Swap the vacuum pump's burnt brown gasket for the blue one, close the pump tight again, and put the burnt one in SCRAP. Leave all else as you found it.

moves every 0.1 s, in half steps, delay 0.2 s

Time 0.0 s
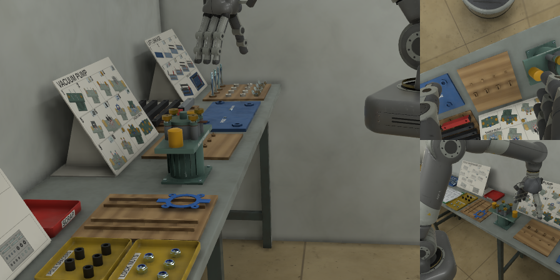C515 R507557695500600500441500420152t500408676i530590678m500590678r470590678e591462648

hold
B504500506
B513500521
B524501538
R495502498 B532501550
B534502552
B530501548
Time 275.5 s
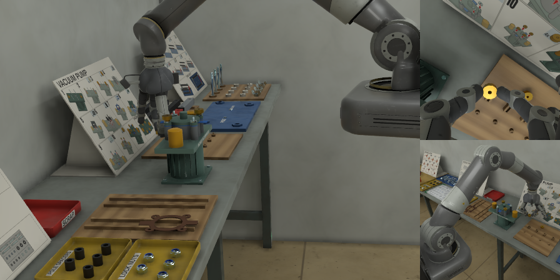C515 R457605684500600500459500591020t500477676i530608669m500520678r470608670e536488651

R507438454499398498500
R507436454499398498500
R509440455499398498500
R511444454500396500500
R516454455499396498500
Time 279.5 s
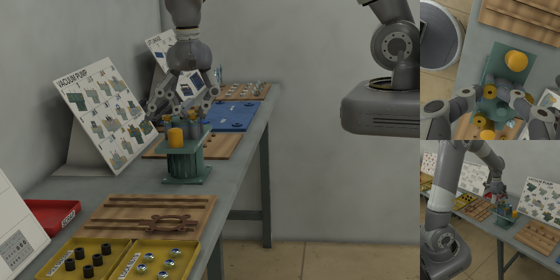C515 R484584633500600500400500505020t500477676i530608669m500521678r470608670e567462638

R500500500500600500500
R501500502500602500500
R501500502501602502500
R500500500501600502500
R500500500500602500500
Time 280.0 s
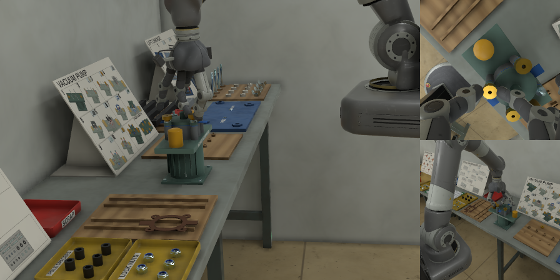C515 R484584633500600500449500586020t500477676i530608669m500520678r470608670e566461633

R500500500500602500500
R501500502500600500500
R501500502500602500500
R500500500500602500500
R500500500500602500500
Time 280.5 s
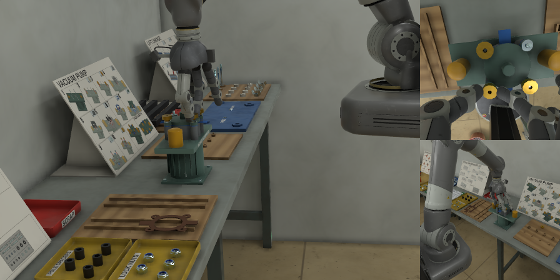C515 R484584634500600500544500590020t500477676i530608669m500520678r470608670e567461628

R503500501500602500500m500495499r500501499
R500500500502602499500t500502499m500498499
R500500500502602499500t500499500m500501500r500500501
R501500502500574500500t500498500m500502500
R503500501500532500500t500497500m500502500r500499501
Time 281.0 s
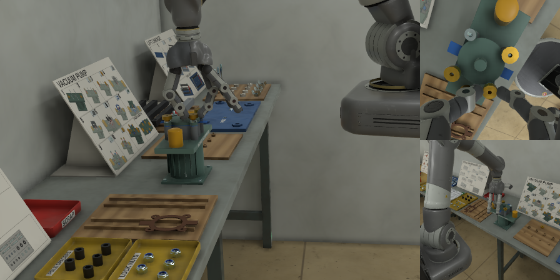C515 R484584634500600500599500511021t500477676i530608669m500521678r470609669e566461623

Rm500502500
R500500500m500501500
hold
R500500500500472500500i500503498r500503498
R502500499500430500500i500509494r500510493
R503498501500404500500i500511492r500510492
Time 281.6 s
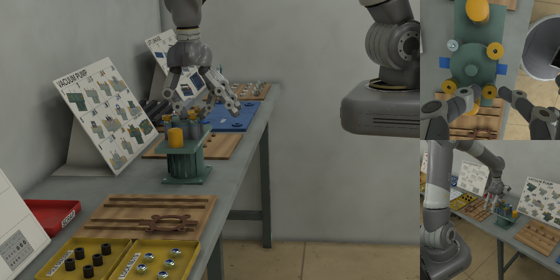C515 R484584634500600500599500487026t500474676i530608669m500524678r470608670e566462621

R501498502500398500500i500510493r500509493
R498498501500398500500i500508494r500505496
R499498498499398498500t500501499
R500498500499398498500r500505496
R500498500498398501500i500501499r500505496
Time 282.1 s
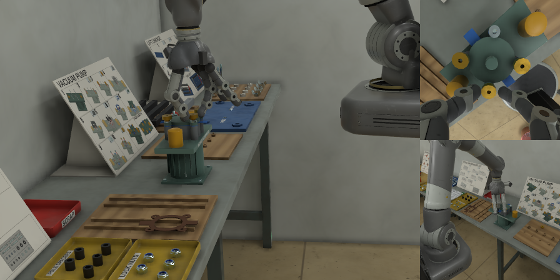C515 R484584634500600501575500566027t500473676i530621660m500524678r470617664e567461625

R498498501498400501500i500501499e503498525
R500498500500400500500
R499498503500398500500
R500498500500398500500r500501499
R500500500500398500500
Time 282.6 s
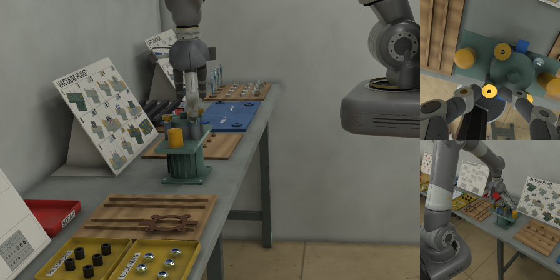C515 R484583634500600500485500599026t500474676i530624657m500524678r470624658e567461631

R500500500499398498500
R499500498499400498500
R500500500500400500500
R500500500500398500500
R500500500500400500500
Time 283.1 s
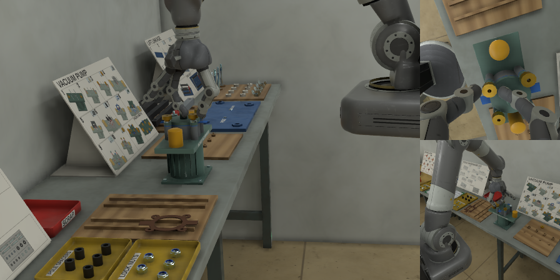C515 R483583633500600500409500541026t500474676i530624657m500524678r470624657e567461635

R500502500500400500500
R502502499500398500500
R502502499500398500500
R502502499500398500500
R500500500500400500500
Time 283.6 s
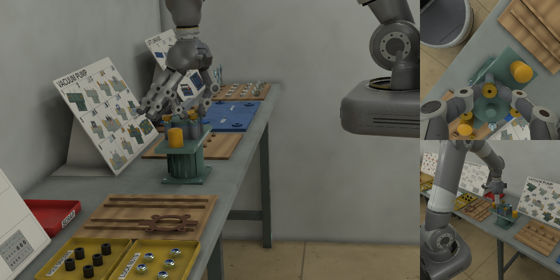C515 R483583633500600500416500446026t500474676i530624657m500524678r470624657e567462640

R500500500500400500500
R500502500500398500500
R500502500502398499500
R500502500502398499500
R500502500500398500500t500504500m500494500
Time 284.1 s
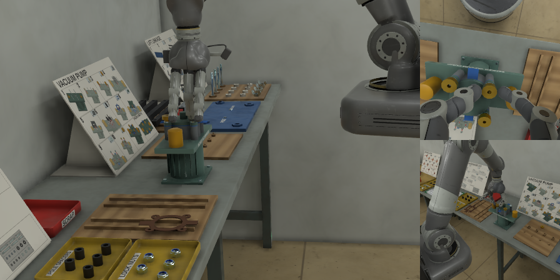C515 R484584633500600500499500400026t500474676i530624657m500524678r470624657e567462645

R503500501500400500500t500499500
R503500501500412500500t500499500m500494500
R500500500499452498500t500501500m500497499
Rt500505499i500495504m500496498r500496504
R498500501500500500500t500505499i500493506m500495498r500493506
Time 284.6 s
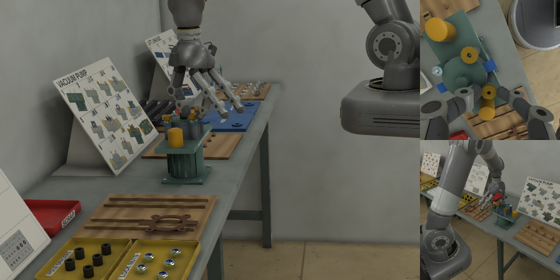C515 R484584633500600500581501442022t500474676i530624657m500520679r470624657e567464651

Ri500492506m500494498r500493506
R500500500500514500500i500492506r500494505
R500500500500554500500i500492506r500495504
R500500500500588500500i500493505
R500500500500600500500r500498501
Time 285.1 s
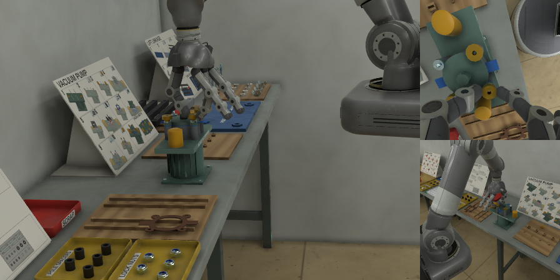C515 R484584633500600500582500443021t500476676i530616664m500519678r470618663e566464651

R500500500500602500500
R500500500500602500500i500498501r500499501
R498500501500602500500r500496503
R498500501500602500500r500496502
R498500501500602500500r500500499
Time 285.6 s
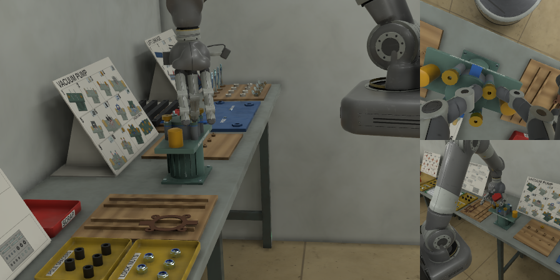C515 R484584633500600500503500400020t500476676i530609669m500519678r470614666e567463645

R501500502500602500500r500500499
R501500502502602499500r500498501
R501500502502602499500
R501500502500602500500
R501500502500602500500
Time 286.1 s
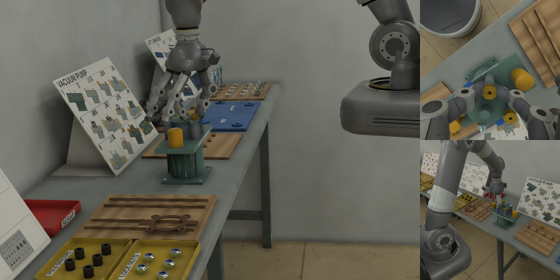C515 R483584633500600500418500443020t500476676i530608669m500520678r470611667e566462640

R501500502500602500500
R501500502500602500500
R501500502500602500500
R501500502500600500500
R503500501501600502500
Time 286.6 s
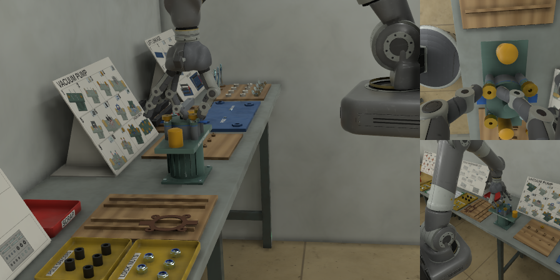C515 R483584633500600500408500538020t500476676i530608669m500520678r470608669e566462635

R503500501501602502500
R502500499500602500500
R502500499500602500500
R502500499500602500500
R502500499500602500500
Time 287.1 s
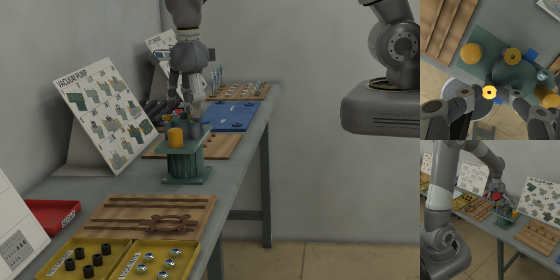C515 R484584634500600500481500598020t500476676i530608669m500519678r470608669e566461630

R500500500500602500500
R502500499500600500500e500500491
R502500499500600500500
R500500500500602500500t500502499m500496498
R499500498500602500500t500501500m500499500
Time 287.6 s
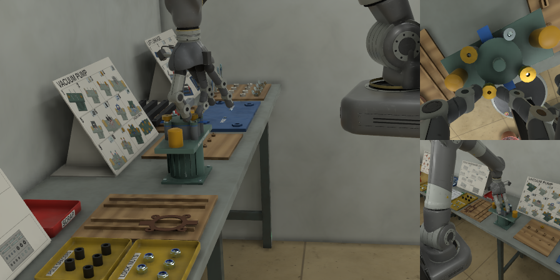C515 R484584634500600500572500569020t500476676i530608669m500519678r470608669e566461626

R500500500500598500500t500499500m500501500
R500500500502566499500t500498500m500502500
R500500500502524499500t500498500m500502500
hold
hold
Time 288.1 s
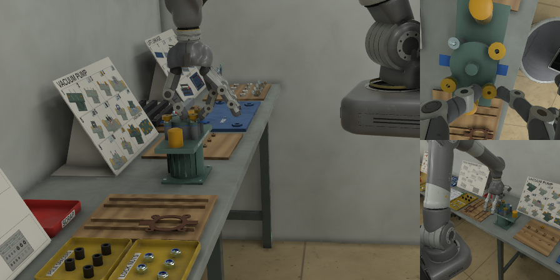C515 R484584633500600500599500489023t500474676i530608669m500521679r470608669e566462622

R501498502500456500500t500501500i500504498m500502500r500504498
R500498500500412500500i500510493r500510493
R500498500500398500500i500512491r500512491
R500498500500398500500i500511492r500510492
R500498500500398500500
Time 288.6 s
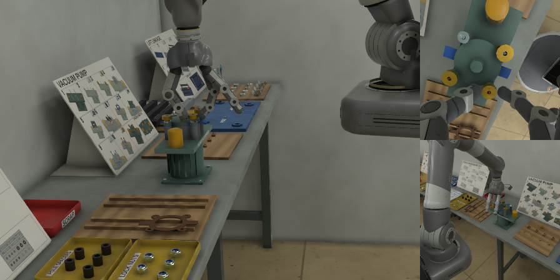C515 R484584634500600500598500520026t500474676i530612667m500523679r470612667e566461623

R501498502500398500500
R500498500497398499500i500501499r500502499
R498498501499398498500
R498498501500398500500
R500498500500398500500
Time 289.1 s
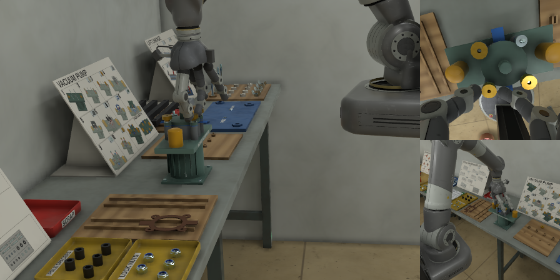C515 R484584634500600500536500593026t500474676i530623659m500524679r470623658e567461628

R500498500500400500500i500501499
R500500500500398500500r500501499
R500500500499398498500i500501499
R500498500499400498500
R500500500500400500500r500502498
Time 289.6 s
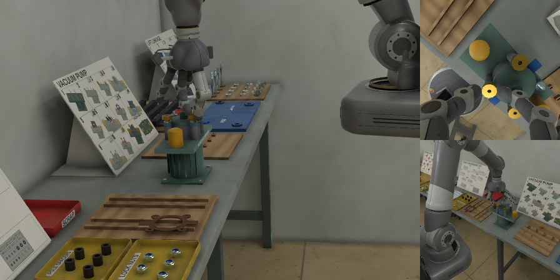C515 R484583634500600501441499581026t500474676i530624658m500524679r470624658e567461632

R500502500500398500500
R500500500500398500500
R500500500500398500500
R502500499499400498500
R502502499499400498500
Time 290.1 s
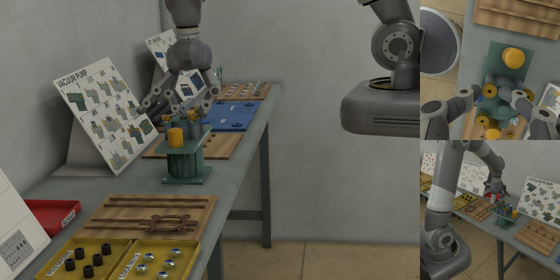C515 R483583634500600500400500494026t500474676i530624657m500524679r470623659e567461637

R500502500500398500500
R500502500500398500500
R502500499500398500500
R500502500500398500500
R500502500500400500500
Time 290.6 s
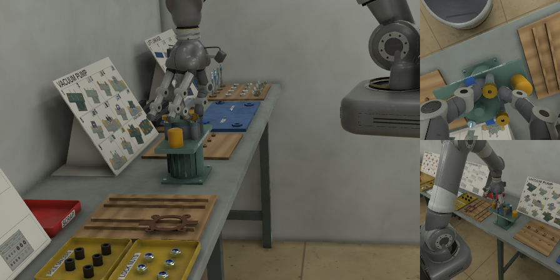C515 R484584633500600500450500413026t500474676i530624657m500524679r470623659e567462642

R500502500500400500500
R503502501500398500500t500502500m500497500r500502498
R501502502500398500500t500505500m500494500
R500500500500400500500t500501500
R499500498500426500500m500494500
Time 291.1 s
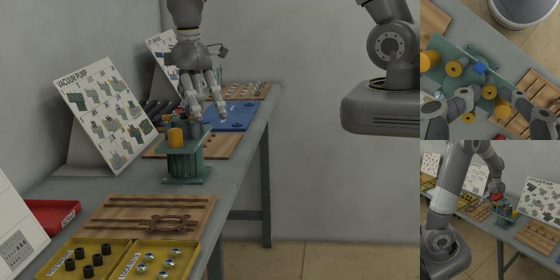C515 R484584633500600500546500411026t500474676i530624657m500523679r470623659e567463648

R500500500500468500500t500503499i500499501m500495498r500502498
Rt500505498i500494505m500494497r500499501
Rt500507498i500493506m500494497r500497503
Ri500492506r500496503
R500498500500528500500t500505499i500492506r500496503
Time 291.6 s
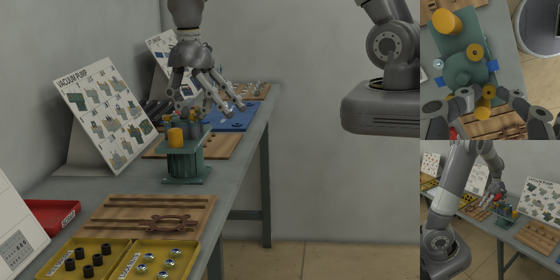C515 R484584633500600500585500447021t500475676i530623658m500519679r470621660e567464651

R500498500500572500500i500492505m500493498r500496503
R502500499500596500500i500493505r500495504
R500500500500602500500
R500498500500602500500
R500498500500602500500r500499500
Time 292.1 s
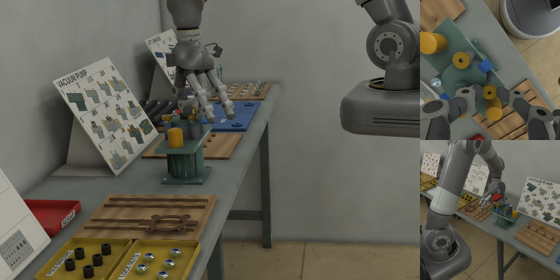C515 R484585633500600500552500415020t500476676i530611667m500520678r470615665e567463648

R500500500500602500500
R500500500500602500500
R500500500500602500500i500499500r500496502
R500500500500602500500
R500498500500602500500
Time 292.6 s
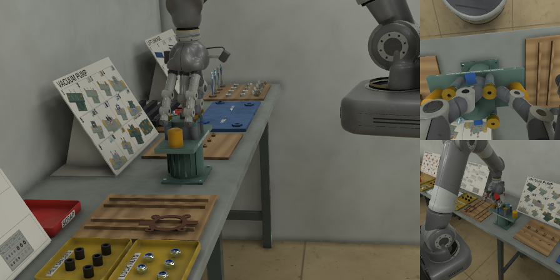C515 R484585633500600500457500410020t500476676i530609669m500520679r470612667e566462642

R501500502500602500500
R501500502500602500500
R501500502500602500500
R501500502500602500500
R501500502500600500500
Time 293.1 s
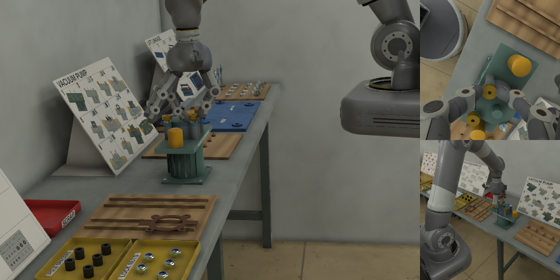C515 R483585633500600500401500487020t500477676i530607669m500520679r470608669e566462637

R501500502500600500500
R501500502500602500500
R501500502500602500500
R500500500500602500500
R502500499500602500500
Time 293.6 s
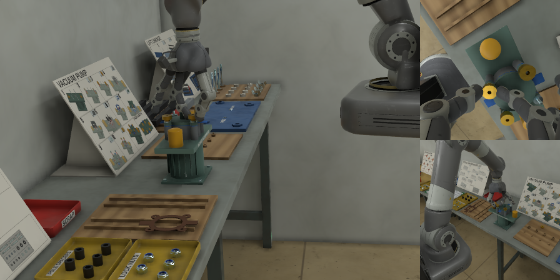C515 R484585634500600500435500576020t500476676i530608669m500520679r470608669e566461632

R503500501500602500500e502500490
R503500501502602499500
R502500499502602499500
R500500500500602500500
R500500500501602502500
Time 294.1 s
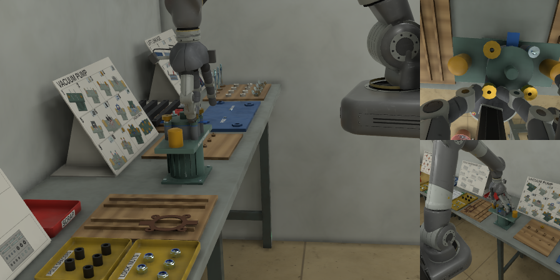C515 R484585634500600500529500596020t500476676i530608669m500519678r470608669e566461628

R500500500500602500500
R502500499500600500500t500503499m500496499
R500500500500600500500t500501500m500499500
R500498500500590500500t500499500m500501500
R500500500502550499500t500497500m500503500
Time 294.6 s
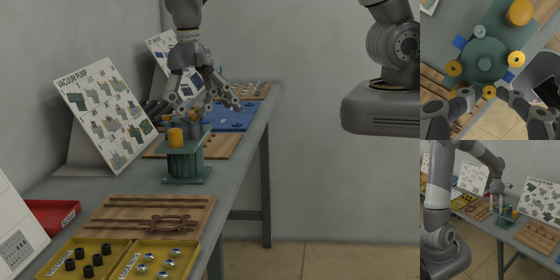C515 R484585633500600500596500529020t500476676i530608669m500519679r470608669e566462623

Rt500497500
R501500502500500500500
Rt500499500i500504498m500503500r500504498
R500498500500486500500t500501499i500510493m500502499r500510493
R500498500500446500500i500512492r500512492
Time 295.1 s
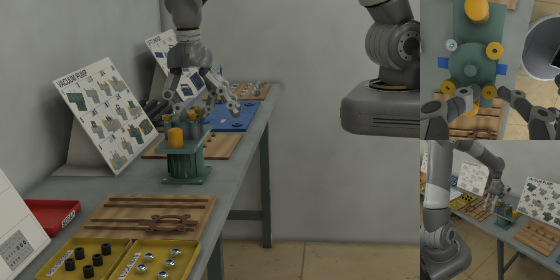C515 R484585634500600500599500487026t500473676i530608669m500522679r470608669e566462621

R500498500500412500500i500511492r500511492
R501498502500400500500i500508494r500507494
R500498500500398500500
R500498500500398500500t500501500r500502498
R498498501500400500500m500499500r500505496
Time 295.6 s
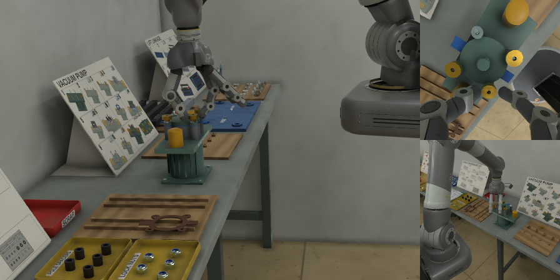C515 R484584634500600500590500543027t500473676i530622659m500524678r470623659e566461624

R499498503500398500500i500500499r500505496
R500498500500398500500
R500498500499400498500i500501499
R500498500499398498500i500505496
R498500501498398501500i500505496
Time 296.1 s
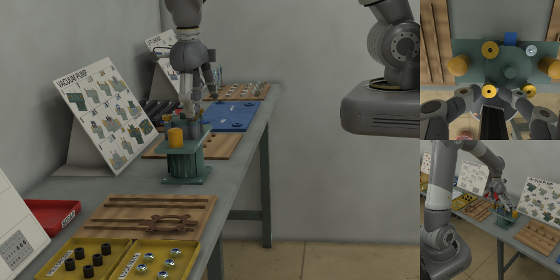C515 R484584634500600501513499599026t500474676i530621660m500523678r470624657e567461628

R500500500498398501500
R500498500500398500500
R500500500500400500500
R500500500500400500500
R500500500500398500500
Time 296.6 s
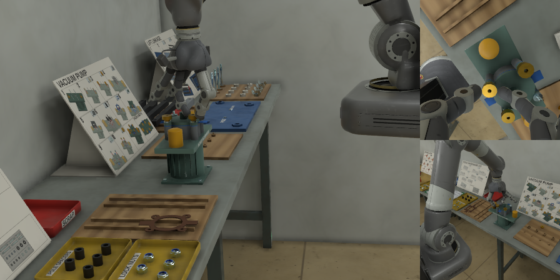C515 R483584634500600500424500564026t500474676i530624658m500523678r470623658e567461633

R499500498500398500500
R501502497500400500500
R502502499502398499500
R500500500502398499500
R500500500499400498500
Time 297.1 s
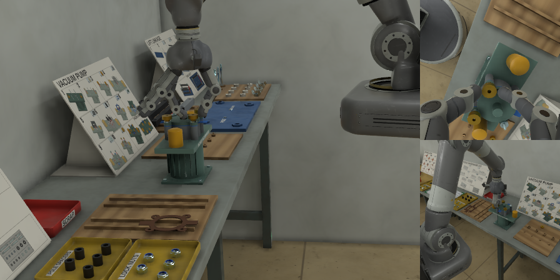C515 R483584633499600500404499471026t500474676i530623658m500523678r470623658e567461638

R501502502499400498500
R501502502500398500500
R502502499500398500500
R502502499500400500500e500506527
R500502500500400500500
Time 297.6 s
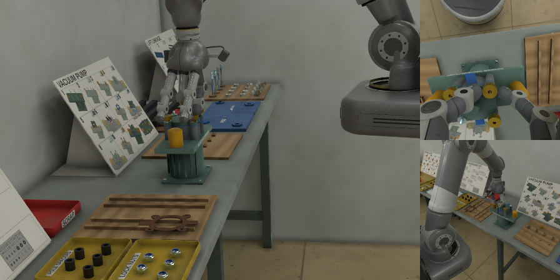C515 R484584633500600500472500404025t500474676i530623658m500523678r470623658e567462643

R501502502500398500500t500503500m500497500
R500500500500398500500t500500501m500496500
R500500500500402500500t500499500m500496500
R500500500500434500500t500499500m500496500
Rt500503499i500501499m500498499r500501499
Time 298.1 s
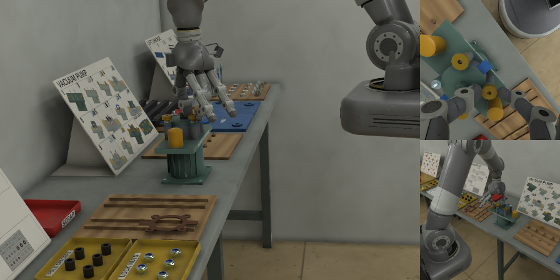C515 R484584633500600500565500424023t500475676i530623658m500521678r470623658e567464650

R500500500500498500500t500505499i500498502m500495498r500498502
Ri500496504r500496504
R501500502500504500500i500495504m500496499r500495504
R500500500500536500500
R500500500500578500500i500497502r500497502
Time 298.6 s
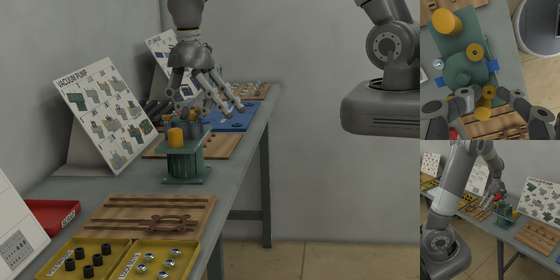C515 R484585633500600500585500447021t500475676i530621660m500520678r470621660e566464651

R500500500500598500500i500496503r500496503
R500500500500602500500i500495503r500496503
R500500500500602500500i500495503r500496503
R500500500500602500500
R500500500500602500500i500497502m500495498r500498501
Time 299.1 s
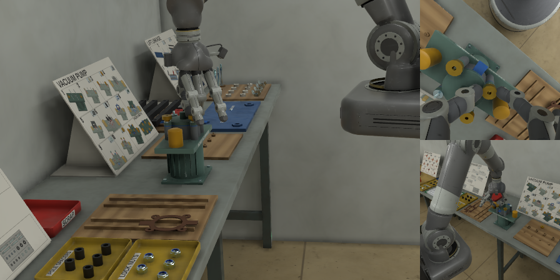C515 R484585633500600500530500405021t500476676i530614665m500520678r470615665e566463647

R498500501500602500500r500498501
R498500501500602500500i500497502r500497501
R500500500500600500500r500497502
R501500502500600500500
R501500502500600500500
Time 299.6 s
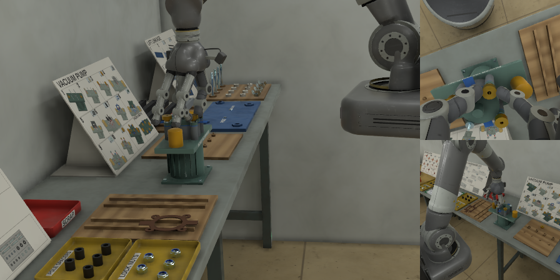C515 R483585633500600500436500423020t500476676i530609668m500520678r470610668e566462641

R501500502500602500500
R501500502500602500500
R501500502500602500500
R501500502500602500500
R501500502500602500500
